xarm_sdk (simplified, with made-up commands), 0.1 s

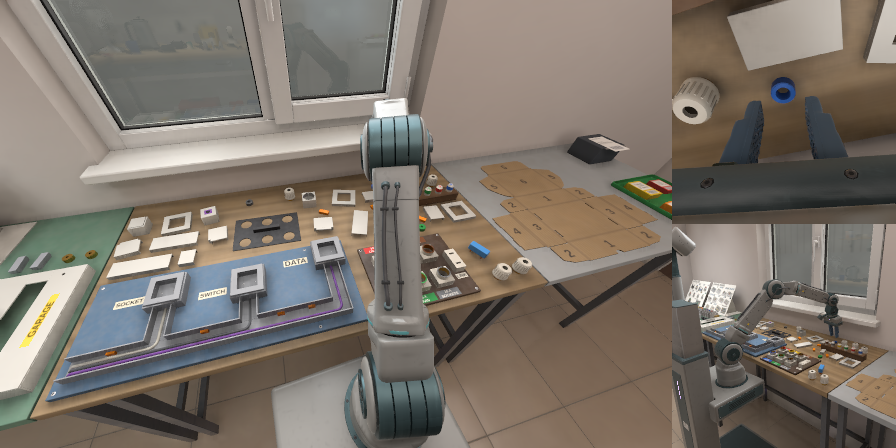R 660 -242 57, 18 -6 -98, 26 96 -1, 33. Base. Camera 1 125 549, 68 -22 -70, -31 -95 0
arm.set_servo_cartesian([659.8, -242.1, 56.8, -179.5, 10.6, 164.9])
arm.set_gripper_position(259)
base.move(0.0, 0.0, 0.0)

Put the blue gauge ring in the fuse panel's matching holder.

arm.set_servo_cartesian([661.5, -243.6, 40.6, -179.5, 10.6, 164.9])
